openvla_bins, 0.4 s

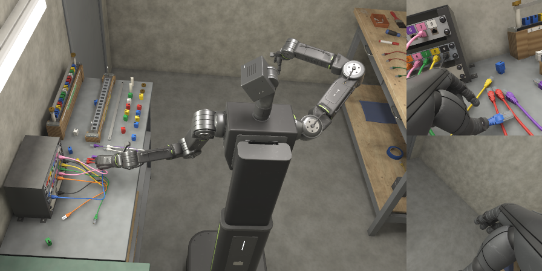R 364 -337 2106, -8 70 71, -2 -71 70, 81, tips 13 -10 103, 18 89 104, 3 90 105, -11 90 102, -24 88 86. L -471 124 1986, -36 26 90, 93 11 35, 11, tips 13 -23 105, 13 -56 106, 5 -36 62, -8 -33 56, -18 -33 50. Base. Camera 1588, 8 -70 -71

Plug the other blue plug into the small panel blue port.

128 128 128 128 128 128 255 128 128 128 128 128 128 128 128 128 128 128 128 128 128 128 123 130 148 132 129 131 33 128 128 128 128 128 128 128 128 128 128 128 128 128 128 128 128 128 128
